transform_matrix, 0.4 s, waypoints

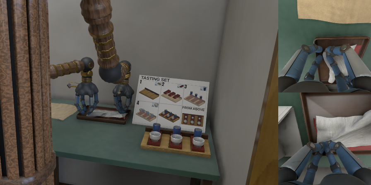R 753 -226 28, 0 0 -100, 71 70 0, 0, tips 0 -8 179, 11 0 180, 0 7 181, -11 -1 180. L 631 -35 48, 1 0 -100, 71 71 0, 30, tips 0 25 179, 24 0 179, 0 -25 178, -25 0 179. Base. Camera -776 -558 617, 95 14 -28, 17 -98 6
right matrix: -0.704 0.710 0.001 0.753 0.710 0.704 0.002 -0.226 0.001 0.003 -1.000 0.028; gripper: 0.000; thumb: 0.000 -0.008 0.179; index: 0.011 0.000 0.180; middle: 0.000 0.007 0.181; ring: -0.011 -0.001 0.180
left matrix: -0.709 0.705 0.006 0.631 0.705 0.709 -0.004 -0.035 -0.008 0.001 -1.000 0.048; gripper: 0.030; thumb: 0.000 0.025 0.179; index: 0.024 0.000 0.179; middle: 0.000 -0.025 0.178; ring: -0.025 0.000 0.179
base: 0.000 0.000 0.000

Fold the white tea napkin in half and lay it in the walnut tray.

right matrix: -0.703 0.711 -0.001 0.753 0.711 0.703 0.001 -0.226 0.001 0.000 -1.000 0.026; thumb: 0.000 0.022 0.158; index: -0.032 0.000 0.146; middle: 0.000 -0.036 0.147; ring: 0.032 0.000 0.146
left matrix: -0.710 0.704 0.006 0.631 0.704 0.710 -0.001 -0.036 -0.005 0.004 -1.000 0.042; thumb: 0.000 0.024 0.179; index: 0.025 0.000 0.179
